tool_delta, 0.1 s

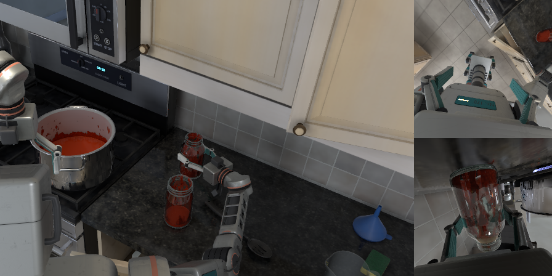R 52 1097 1344, -66 9 75, -75 0 -66, 95. L -363 747 789, 0 100 0, 98 0 18, 144. Camera 2115, 6 60 79, 99 -10 0

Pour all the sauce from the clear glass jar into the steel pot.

R500500500501500500480 L500500500
